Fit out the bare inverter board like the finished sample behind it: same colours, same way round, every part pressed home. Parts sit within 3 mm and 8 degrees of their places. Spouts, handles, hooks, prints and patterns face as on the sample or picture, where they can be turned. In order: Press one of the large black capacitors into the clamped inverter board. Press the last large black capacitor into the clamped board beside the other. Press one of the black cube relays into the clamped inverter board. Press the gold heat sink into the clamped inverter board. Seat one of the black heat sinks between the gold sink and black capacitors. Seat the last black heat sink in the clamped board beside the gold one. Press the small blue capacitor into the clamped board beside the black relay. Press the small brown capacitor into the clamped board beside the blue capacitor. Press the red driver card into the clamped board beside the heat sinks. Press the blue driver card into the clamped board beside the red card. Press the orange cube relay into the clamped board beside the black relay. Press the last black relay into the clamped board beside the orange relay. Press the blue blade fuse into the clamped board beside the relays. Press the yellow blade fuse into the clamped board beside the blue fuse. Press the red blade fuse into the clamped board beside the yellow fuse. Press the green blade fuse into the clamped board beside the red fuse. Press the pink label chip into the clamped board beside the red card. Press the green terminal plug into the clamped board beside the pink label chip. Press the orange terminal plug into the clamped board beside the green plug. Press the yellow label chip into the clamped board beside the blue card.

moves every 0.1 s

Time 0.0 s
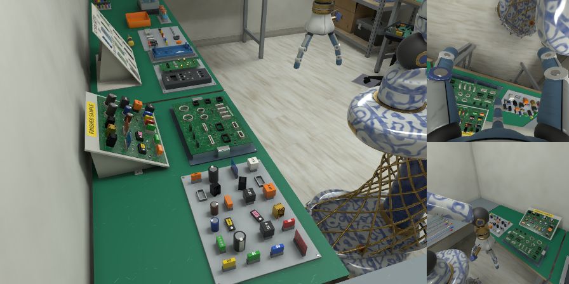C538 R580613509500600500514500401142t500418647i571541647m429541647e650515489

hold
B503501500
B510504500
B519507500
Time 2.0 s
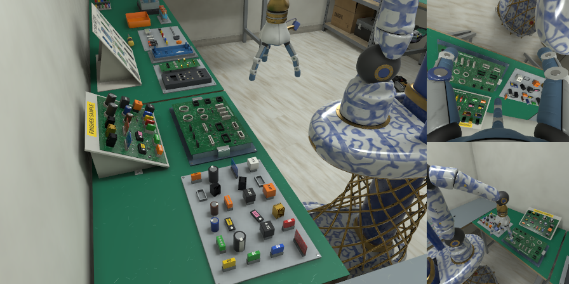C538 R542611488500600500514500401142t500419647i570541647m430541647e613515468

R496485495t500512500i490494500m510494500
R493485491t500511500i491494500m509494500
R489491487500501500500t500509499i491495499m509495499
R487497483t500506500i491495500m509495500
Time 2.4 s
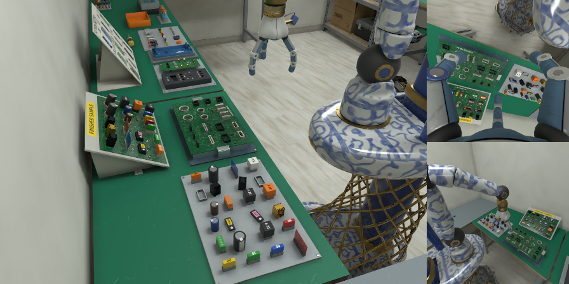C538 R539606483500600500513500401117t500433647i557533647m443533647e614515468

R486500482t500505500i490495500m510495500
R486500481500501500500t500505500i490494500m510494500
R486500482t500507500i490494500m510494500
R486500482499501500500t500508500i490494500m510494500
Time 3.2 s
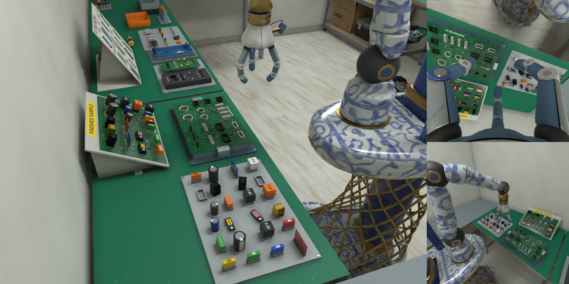C538 R527607467500600500511500401069t500450647i534520647m466520647e603516466

R486499482500501500500t500511500i490494500m510494500
R485500481499501500500t500512500i495497500m505497500
R485500481t500512500i496498500m504498500
R486501482500501501500t500512500
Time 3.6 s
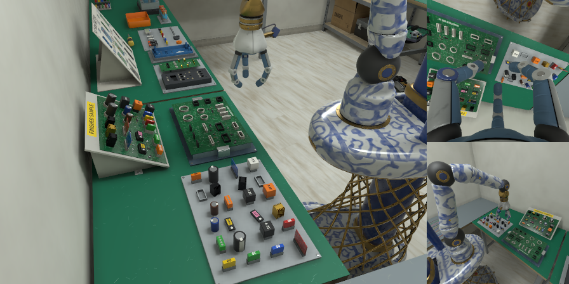C538 R521606460500600500509500400048t500465647i526515647m474515647e598517465

R486503482500501500500t500508497i487492495m513492495
R486506481499501500500t500502500i499499500m501499500
R486513481499501500500t500501500
R486519482500501501500
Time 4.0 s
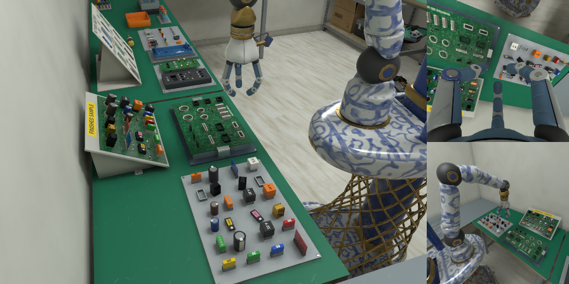C538 R515610452501600500508500400040t500470646i523513646m477513646e590518463

R485524482500501501500
R485527481
R486529481500501500500
R486530482
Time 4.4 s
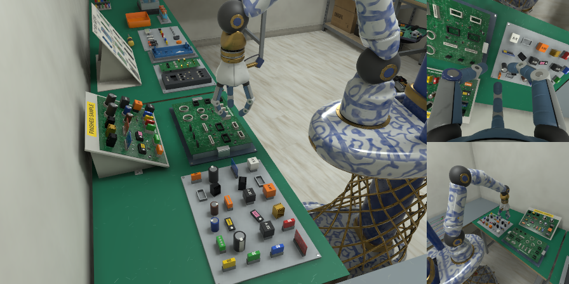C538 R509622444501600500506500400041t500471646i525514647m475514647e580522460

R486530482500501501500
R486529482499501501500
R486529482499501501500
R486529482
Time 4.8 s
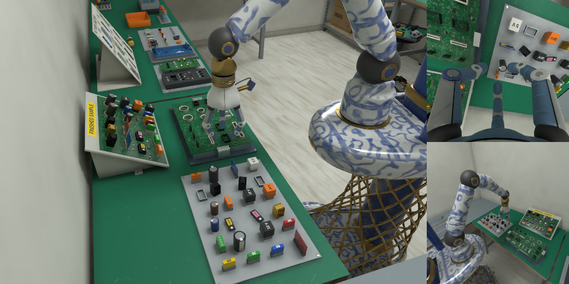C538 R503635436500600500505500400041t500471646i525514647m475514647e569528456

R486530482500501500500
R486529482
R488529484500501501500
R490527487
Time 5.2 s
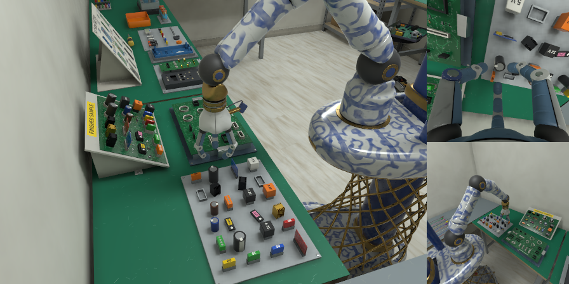C538 R497647428500600501504500400041t500471646i525514647m475514647e560536451

R494523491
R496517495
R499510498499501500500
R500505500
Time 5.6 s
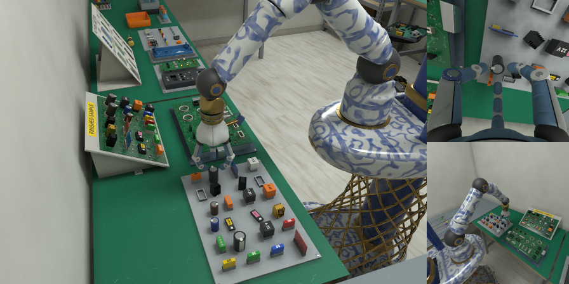C538 R496654426500600500503500400041t500471646i525514647m475514647e555541448

hold
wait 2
R500500500
R500501500
R500504500
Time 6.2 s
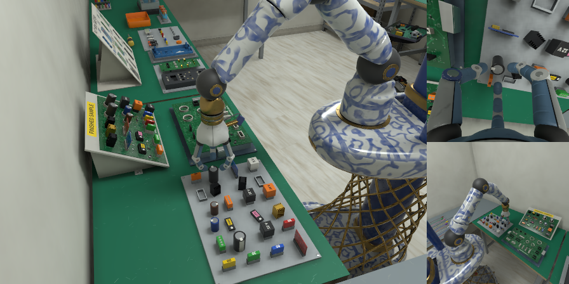C538 R496654426500600500503500400041t500471646i525514647m475514647e555541448

R500508500
R500512500
R500513501t500502501i497498500m503498500
R500511501t500504501i495497500m505497500
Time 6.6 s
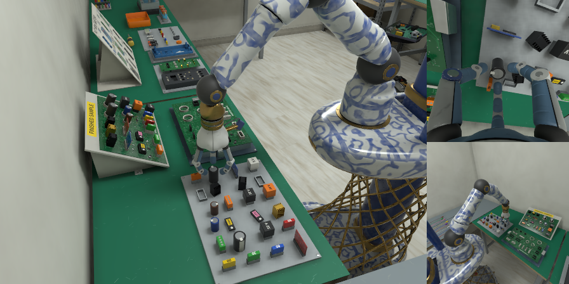C538 R496659427500600500503500400041t500471646i524514647m476514647e553543448

R500508500501500501500t500505500
Rt500506500i495497500m505497500
R500501500500500500500t500506500i495497500m505497500
Rt500505500i495497500m505497500
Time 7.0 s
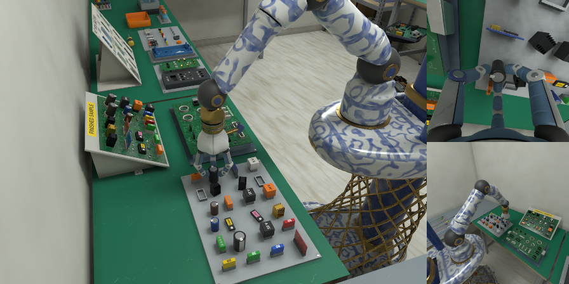C538 R496661427500600500503500400028t500478647i519511647m481511647e552544447

Ri499500500m501500500
Rt500504498i494497497m506497497
Rt500508496i489494494m511494494
Rt500510495i485492492m514492492
Ri486492493
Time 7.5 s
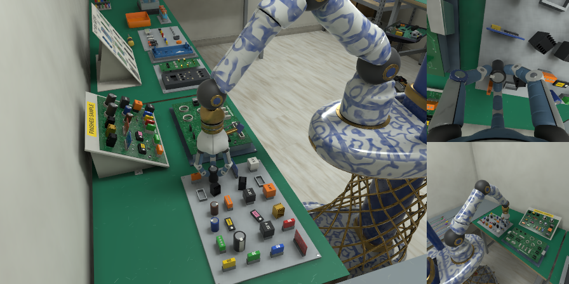C538 R496661427500600500503500400025t500480646i518510647m482510646e552544447

R500499500
R500495500m513493494
R500490501
R499479506500503500500
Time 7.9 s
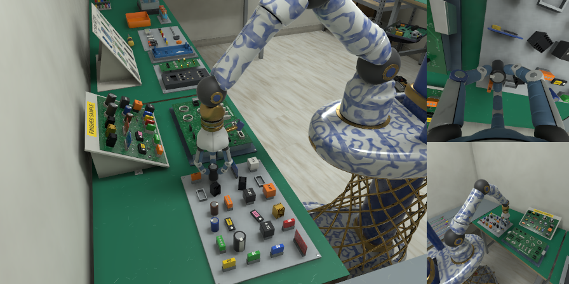C538 R496658427500600500503500400025t500480646i518510647m482510646e553543448

R497469512500506500500
R494469520500510500500
R491476528500514500500
R489487533500517500500
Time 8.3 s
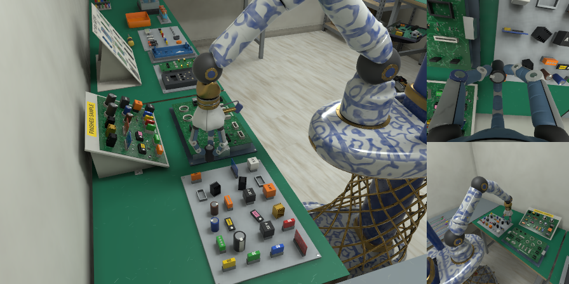C538 R493647436500600500486500401025t500480646i518510647m482510646e557538452

R489495536500518500500
R489499537500519500500
R489500538500519500500
R489500538500519500500
